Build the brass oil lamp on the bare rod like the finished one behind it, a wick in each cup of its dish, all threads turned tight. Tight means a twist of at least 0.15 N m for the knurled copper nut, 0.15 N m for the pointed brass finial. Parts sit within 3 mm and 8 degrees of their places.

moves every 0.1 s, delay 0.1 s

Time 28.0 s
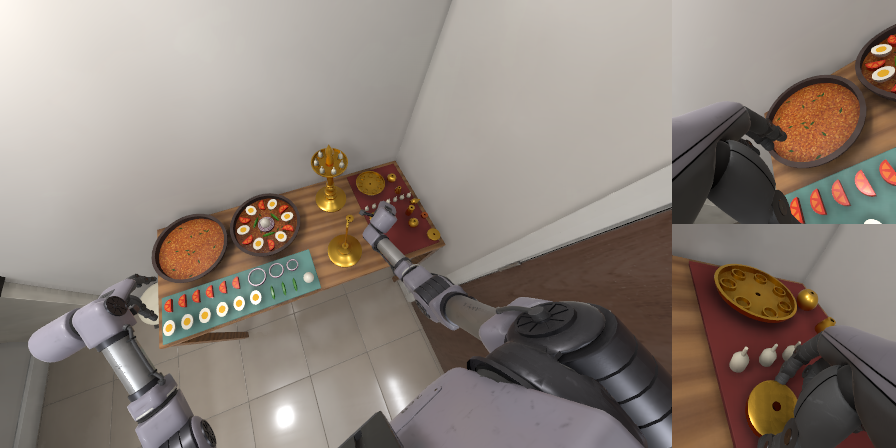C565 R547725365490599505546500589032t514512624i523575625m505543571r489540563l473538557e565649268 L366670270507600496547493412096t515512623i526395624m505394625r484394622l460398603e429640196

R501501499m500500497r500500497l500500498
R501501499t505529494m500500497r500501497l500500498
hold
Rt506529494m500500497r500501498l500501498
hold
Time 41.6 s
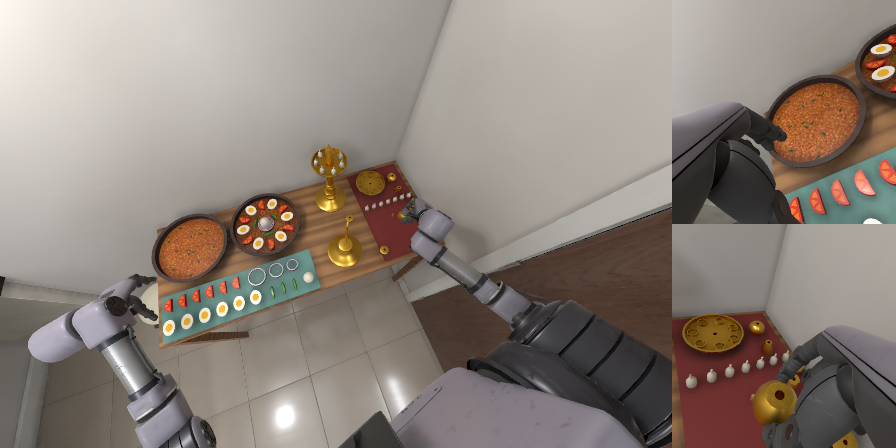C565 R561682345472595511541502591022t514522624i523573625m505545563r488543556l472540551e613637250 L366670270507600496547493412096t515512623i526395624m505394625r484394622l460398603e429640196

R452457492500473500500
R452459493500468501500
R456463495500464501500
R459468495499462500500
R461470495500461500500
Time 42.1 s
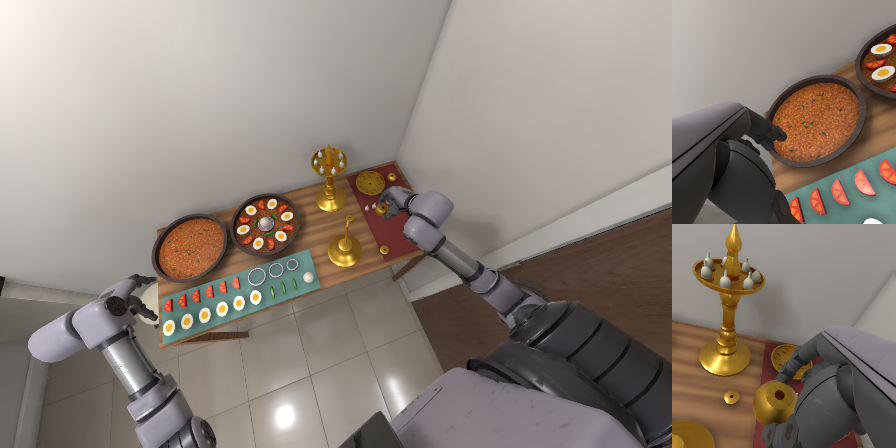C565 R537662340471596492482502598022t514522624i523573625m505545563r488543556l472540551e610637261 L366670270507600496547493412096t515512623i526395624m505394625r484394622l460398603e429640196

R463473495500463501500
R463472494500464501500
R464472494500466501500
R472478495500476501500
R482484497499487501500
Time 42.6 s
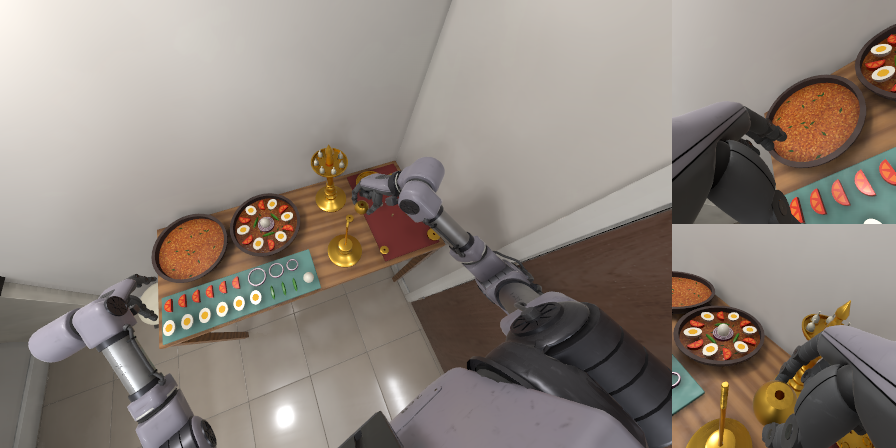C565 R519648336481596478429502571022t514522624i523573625m505545563r488543556l472540551e598637277 L366670270506600496547493412096t515512623i526395624m505394625r484394622l460398603e429640196

R492492499499495501500
hold
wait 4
R500499501
hold
hold
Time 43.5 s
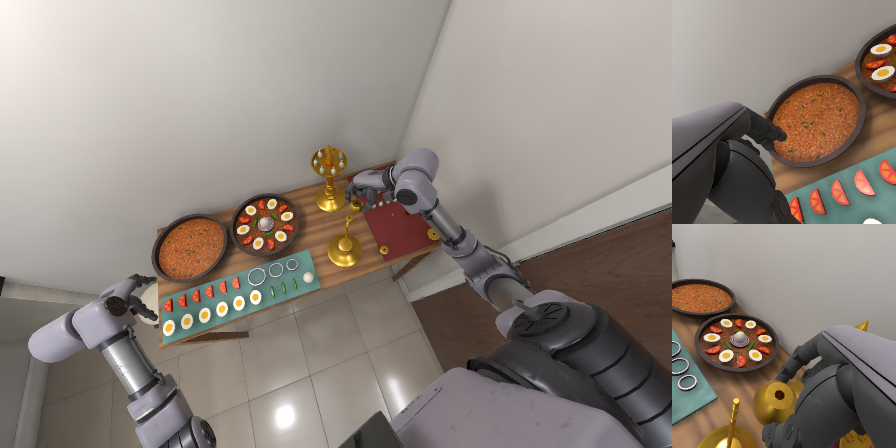C565 R517647336481595476426502568022t514522624i523573625m505545563r488543556l472540551e595638279 L366670270507600496547493412096t515512623i526395624m505394625r484394622l460398603e429640196

R500499501
Rt507530490i497470489l500501500
R499499499
R493498491
R488498483
R486498481
R489499484
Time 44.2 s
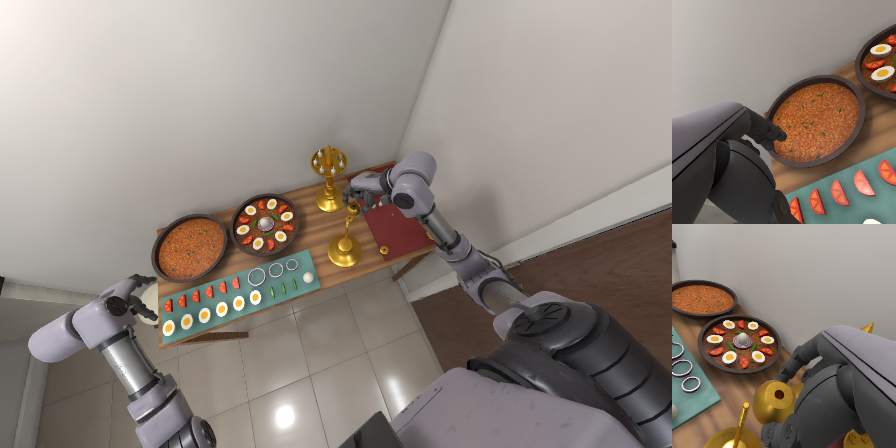C565 R514647332481595476426502568022t515522624i523573625m505545563r488543556l472541551e590641276 L366670270506600496547493412096t515512623i526395624m505394625r484394622l460398603e429640196

R494499492
R498501498
R500504501
R500507500
hold
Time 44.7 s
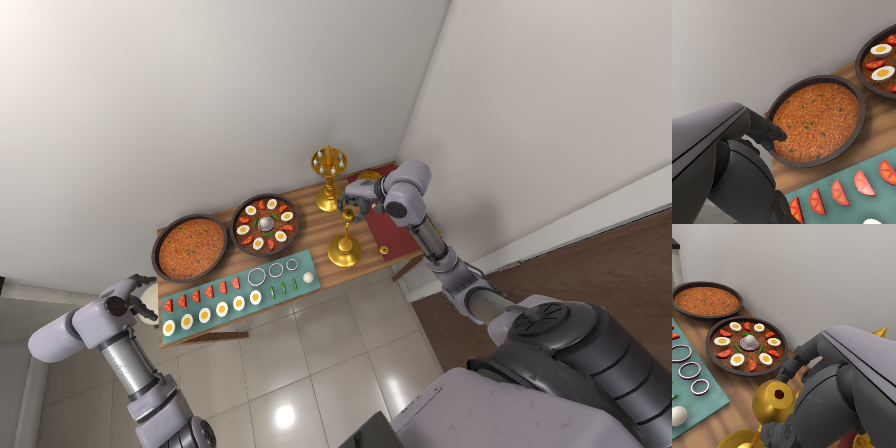C565 R511647328481595476426502568022t516522624i523573625m505545563r488543556l472541551e583645271 L366670270507600496547493412096t515512623i526395624m505394625r484394622l460398603e429640196

R500501500
hold
hold
R500508500
R499517501
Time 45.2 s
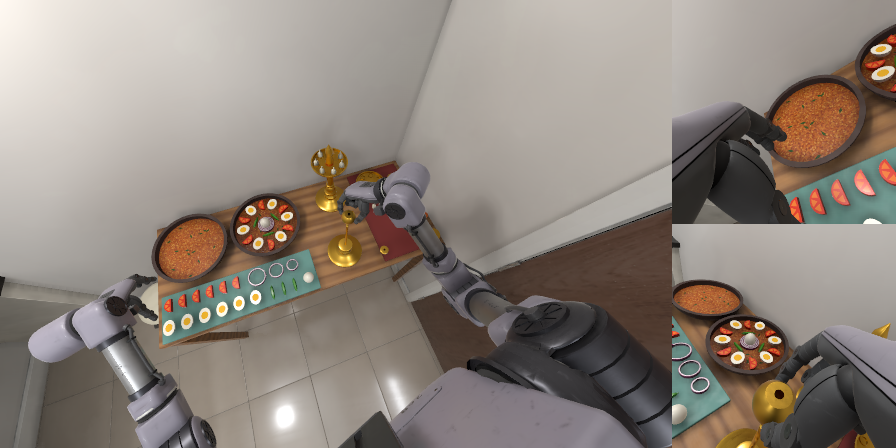C565 R511649327481595476426502568022t516522624i523573625m505545563r488543556l472541551e583646270 L366670270507600496547493412096t515512623i526395624m505394625r484394622l460398603e429640196

R499523500
R500523500t504530490
R501518500
R500513501
R500506501
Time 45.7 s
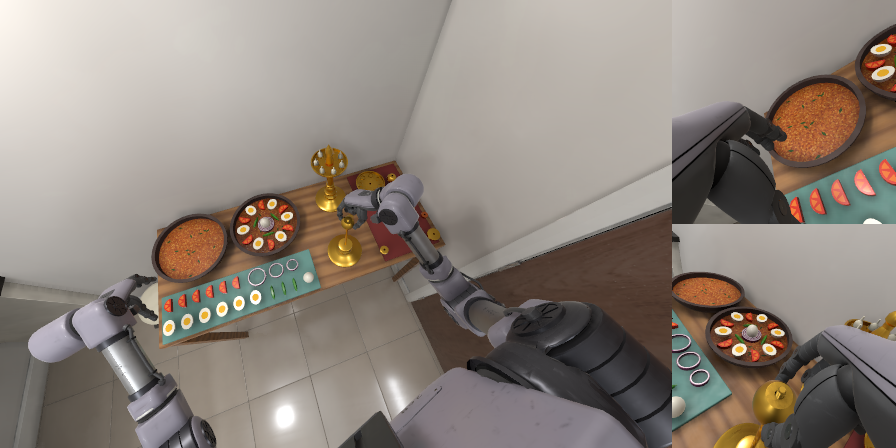C565 R511660327481595476426502568022t514522624i523573625m505545563r488543556l472541551e582648263 L366670270507600496547493412096t515512623i526395624m505394625r484394622l460398603e429640196

hold
hold
hold
hold
R500508500
R499520501
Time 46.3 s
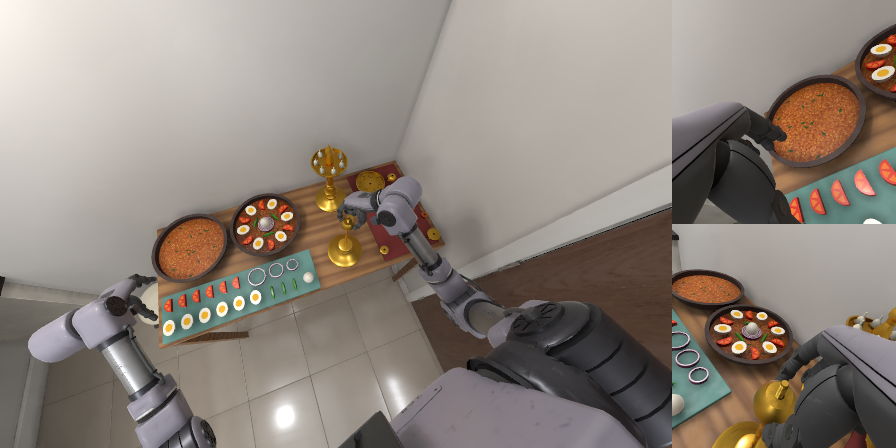C565 R511662328481595476426502568022t514522624i523573625m505545563r488543556l472541551e581648262 L366670270507600496547493412096t515512623i526395624m505394625r484394622l460398603e429640196

R499529500
R500534500
R500538500
R500539501
R500540500
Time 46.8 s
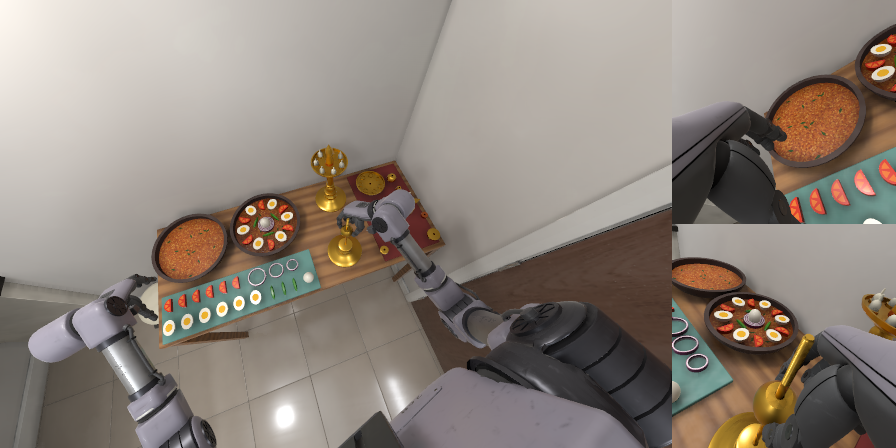C565 R511678328481595476426502568022t514522624i523573625m505545563r488543556l472541551e580650256 L366670270507600496547493412096t515512623i526395624m505394625r484394622l460398603e429640196

R500540500
R500539501
R500537501
R500527500
R500518500
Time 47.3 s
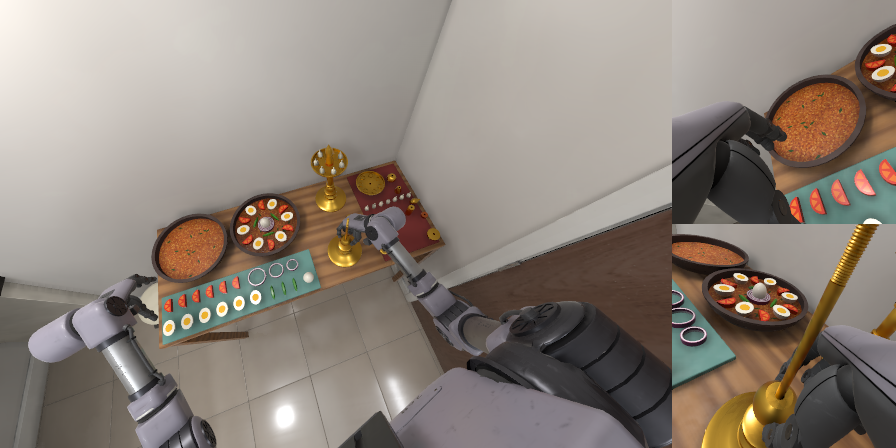C565 R511702328481595476426502568022t514522624i523573625m505545563r488543556l472541551e576651252 L366670270506600496547493412096t515512623i526395624m505394625r484394622l460398603e429640196

R500508500
hold
hold
R500500500500499500500t503516496i498484496
R500500500500498500500t500499500i500499500
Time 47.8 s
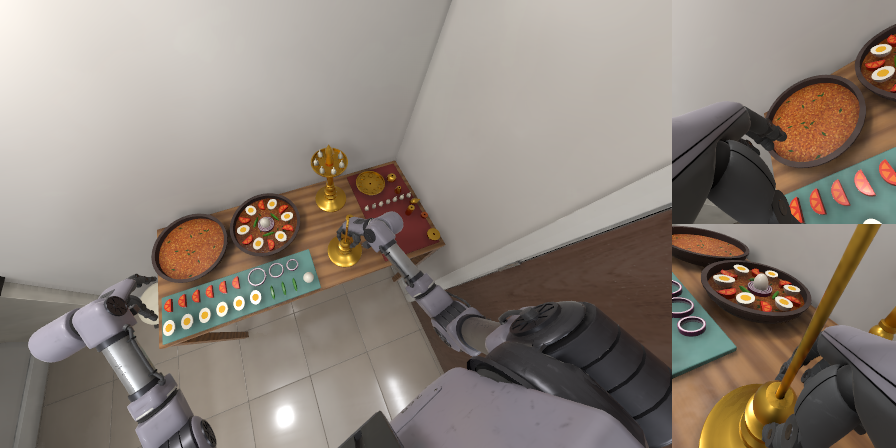C565 R511705328481595476426502568022t514522624i523573625m505545563r488543556l472541551e575651252 L366670270507600496547493412096t515512623i526395624m505394625r484394622l460398603e429640196

Ri500501500
hold
Rt500500499i500501500
R501499501t500499500
R505495508t500495500i500504500m500500501
R510490515t501491501i501509500m500499505r500498504l500498504
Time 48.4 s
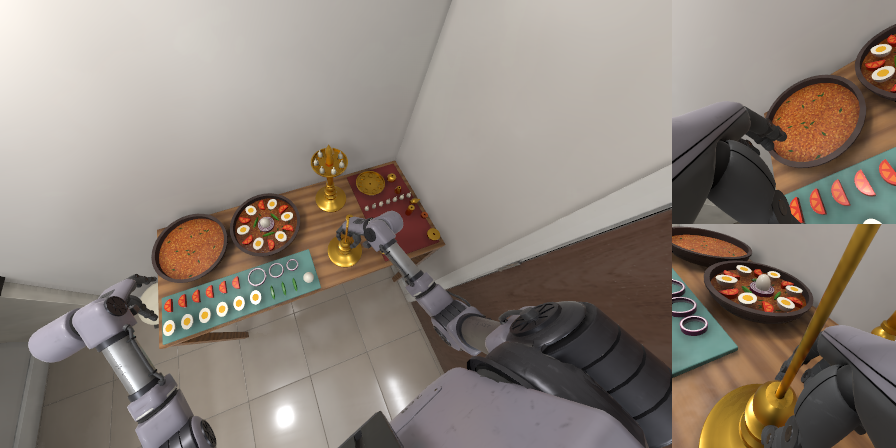C565 R511705328481595476425502566026t514519624i523576626m505545563r488543556l472541551e576651254 L366670270507600496547493412096t515512623i526395624m505394625r484394622l460398603e429640196

R512491521501500499500t501491500i501510500m500498507r500499505l500499504
R511495525503500498500t501494500i501505500m500498508r500499505l500499504
R509503534505501497500i500501500m500500506r500499506l500499504
R509511544507502496500i500498500m500501504l500499504
R507519549508502495500m500501503r500499504l500499503
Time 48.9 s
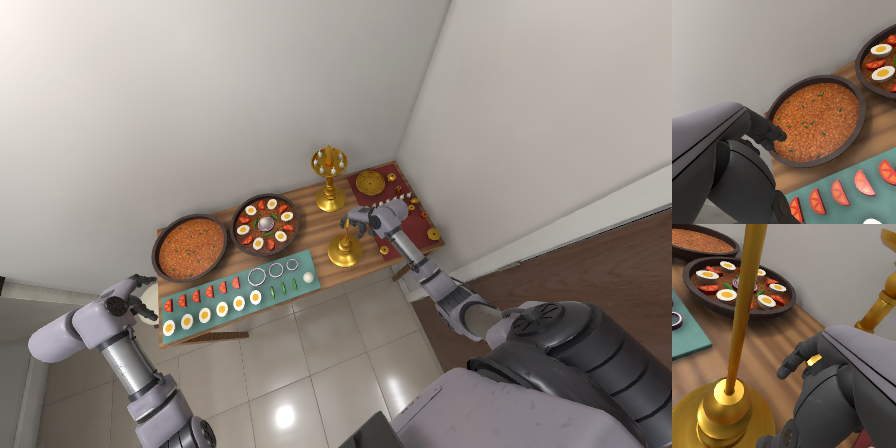C565 R516703340484597480426501567039t515510624i524585626m505543571r488542562l473539556e578649263 L366670270507600496547493412096t515512623i526395624m505394625r484394622l460398603e429640196

R506524550508501494500r500499502l500499502
R504524545508501494500
R503520537506501495500
R501516526504501497500
R500509515
